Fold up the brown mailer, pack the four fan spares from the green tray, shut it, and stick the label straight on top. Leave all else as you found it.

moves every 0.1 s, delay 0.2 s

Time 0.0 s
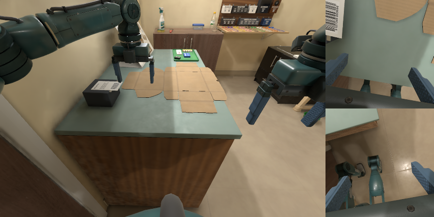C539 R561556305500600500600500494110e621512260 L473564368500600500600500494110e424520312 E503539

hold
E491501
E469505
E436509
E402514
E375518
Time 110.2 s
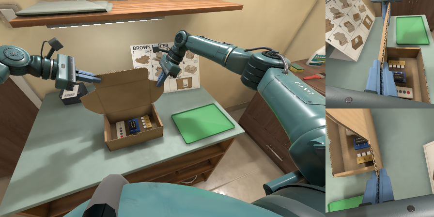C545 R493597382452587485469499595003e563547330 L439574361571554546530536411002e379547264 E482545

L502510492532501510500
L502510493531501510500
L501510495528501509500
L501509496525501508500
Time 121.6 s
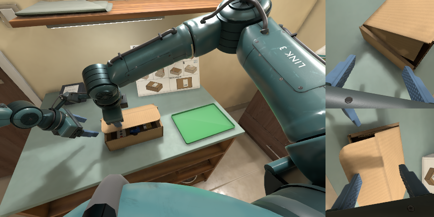C545 R458594335487591539472459587068e535519327 L425614337533584542570508429086e378524260 E482545

L516513512495525500500e518525528
L519518511497518500500
L516521508498509501500
L510518505
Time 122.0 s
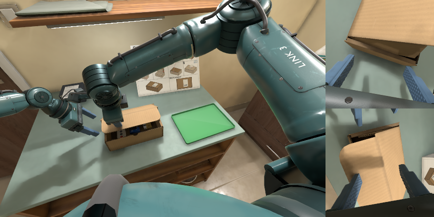C545 R458594335487591539472459587068e535519327 L428618342544588519539501408090e380540266 E482545

L505513502
L501511499500500500500
hold
hold
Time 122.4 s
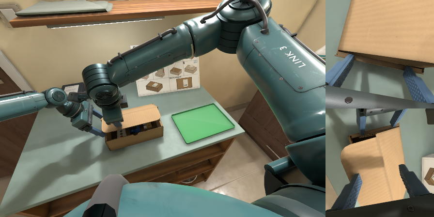C545 R458594335487591540472458587068e535519327 L433623345545588515531500405090e385544272 E482545

hold
hold
R500501502 L501511499
hold
R500502503
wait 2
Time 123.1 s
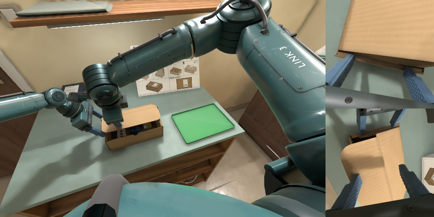C545 R458594335487591539472458587068e535519327 L433623345546588515531500405090e385545272 E482545

hold
R500503500502500501500 L501514499
R501506498505499502500 L501517499
R503511496509500502500
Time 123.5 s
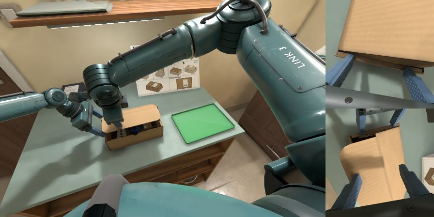C545 R458594335487590540473457586068e535520327 L433623345546588515531500405090e385545272 E482545

R503515496512500503500
R501518500513500504500
R499520505511500504500
R497519512507500502500
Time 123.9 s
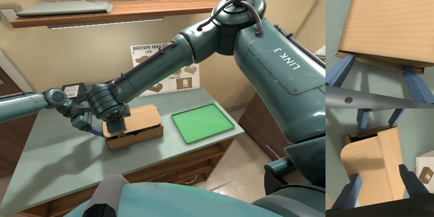C545 R459599333483583552474445579068e533520327 L433623345546587515531500405090e385546272 E482545

R495517517503500501497e494508500
R494515520499500499500
R494514521496500498493
R495515517494500498500
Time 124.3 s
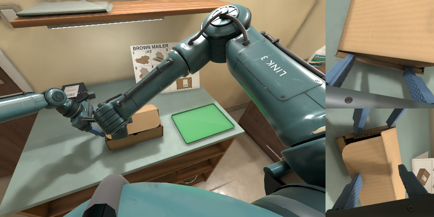C545 R457606338481579558476438575066e529525328 L433623345546587515531500405090e385546273 E482545

R497517511494500498495
R499518504493500498500
R500518499492500497509
R502514495489500497500 L499510498
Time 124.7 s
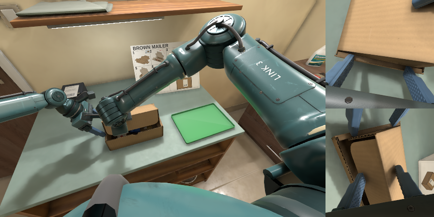C545 R456611341483583552474445579056e529528328 L433623345546587515531500405090e384546272 E482545

R502510493487500496519 L497501497500500503489
R503507492485500495500 L492488495503499507500e492479493
R503507491485499495500 L488476494507497512479e490465488
R503509491486499496500 L487476493512495517500e492456487
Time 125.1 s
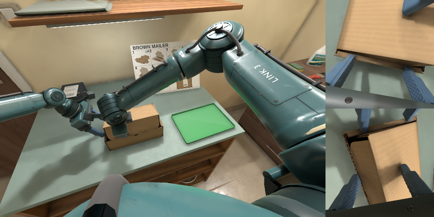C545 R457616338488591539472459587076e530531328 L432623343544589515531500405083e384545271 E482545

R502511492487500497500 L488484492515494522500
R501510494489500497500 L489489491517494523486
R500509496492500497500 L490491492517495522500
R500508497494500498500 L489493493516495520500e504488500
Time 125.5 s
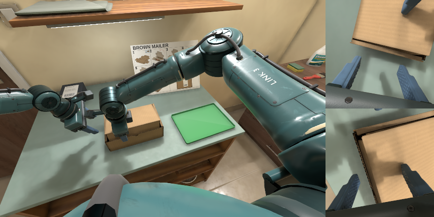C545 R458619335493598520470479593076e531535329 L427614340514592537534531411058e383523267 E482545

R500509497494500499500 L487493495517494520484e493512496
R500509497495500499500 L479490499522493519500e483532489
R500509498496500499500 L471486503528494519486e478543482
R500508498497499499500 L462483508532495517500e476547474
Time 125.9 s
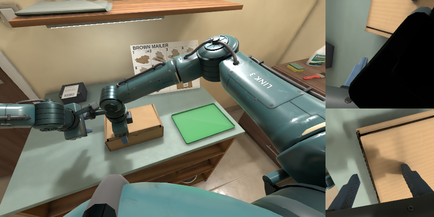C545 R459623334496599513470486594076e530538328 L421610337485579560526562426036e380525264 E482545

R500506498 L455482513533495514500e479542472
R500504499 L455483521527497510500
R500502500499500500500 L459486529519499507500
L463487537511501504500
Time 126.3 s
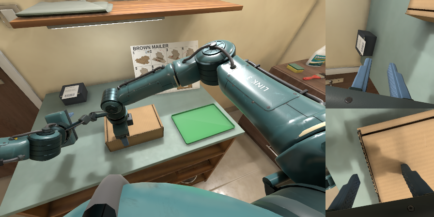C545 R459624333496599511469489594076e530540329 L404603343468542585515591461030e373541255 E482545

L465489542506502502500e502498504
L467489544503503502500e506494511
L468489544503503501500
L469490543502502501500
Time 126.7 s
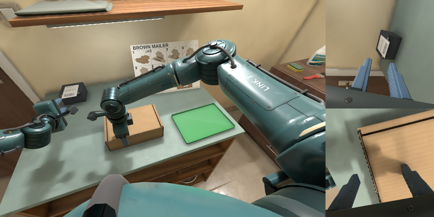C545 R459625333496599510469489594075e530540329 L390598359469530590510595472030e373541256 E482545

L470491540502502501500
L477492532502502501500
L483495521
L491497511
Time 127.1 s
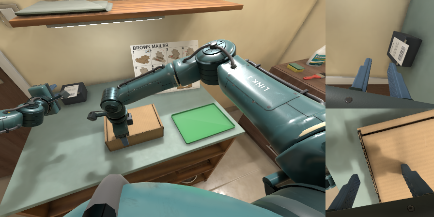C545 R459625333496599510469489594075e530540328 L379594374471527592508596475030e376542260 E482545

hold
L499500501
hold
hold
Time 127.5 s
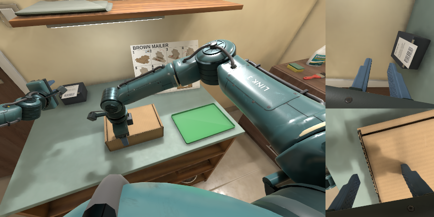C545 R459625333496599510469489594075e530540329 L376593379472526592507597475030e378543263 E482545

hold
L500501500
R500501500 L500503500
Re499500500 L500507500e501503502
Re500502500 L500510501e501508502
Re501505500 L500513501e500513500
R500500500e502507500 L500515500e500516499
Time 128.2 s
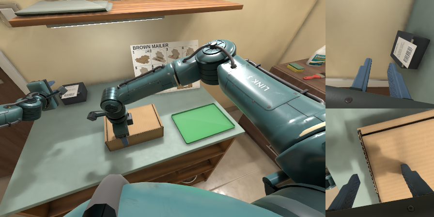C545 R459624333496599510469489594075e530539329 L376594379472526592508596475030e378543263 E482545

Re503509500 L500518500e500517499
Re504510500 L500520500e500519500
Re504511500 L500521500e500521500
Re503511500 L500520500e500521499
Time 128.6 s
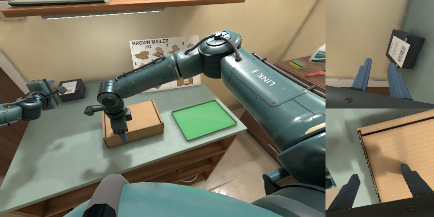C545 R459617333496599510469489594075e531535329 L376593379472526592508597475030e378542263 E482545

Re503510500 L499521500e500521500
Re503510499 L500520500e500519500
R500501500e502509499 L500518500e500518500
Re502509499 L500515500e500516500
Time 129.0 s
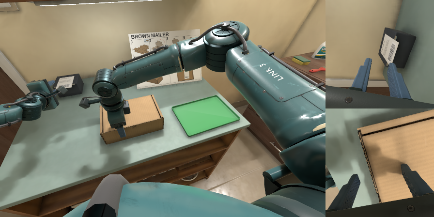C545 R459608333496599510469489594075e533530328 L376594379472526592508596475030e378544263 E482545

Re502508500 L500513500e500513500
Re501506500 L500510500e500510500
Re501504500 L500507500e500506500
hold
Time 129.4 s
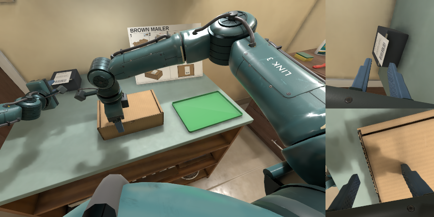C545 R459601333496599510469489594076e533527328 L376593379472526592507596475030e378543263 E482545

hold
hold
hold
R501494501500500500494 L498503506
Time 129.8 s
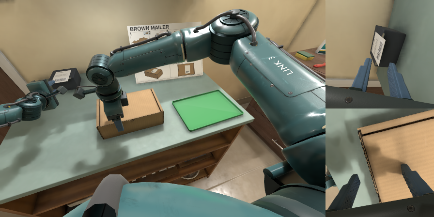C545 R459600333496599510469489594076e534526328 L376593379472526592508597475030e378543263 E482545

R502485503500500500475 L496506513
R507476513 L494509520
R514473523502500501471 L492510524501501500500
R522477535503500501500 L492510525
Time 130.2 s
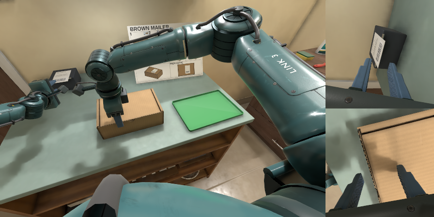C545 R459596334496599510469489594057e534525328 L375595382472526592508597475030e380544265 E482545

R528482544504500501470e527492501 L493509524
R531486549504500501500e527495501 L494507522
R531486549505500501482e525498501 L495506519
R530487547505501501500e523499500 L495504515
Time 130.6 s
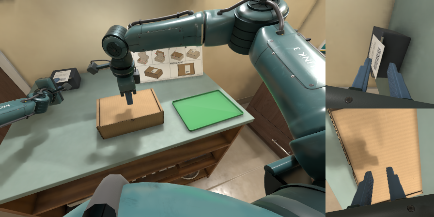C545 R471586352495599515469484594016e547520328 L371599394473526593507597476030e389553275 E482545

R527488543504501502500e519500500 L497503511500500500470
R521491534503500501500 L498502505
R514494522503500500500
R507497510502500500500 L499498499
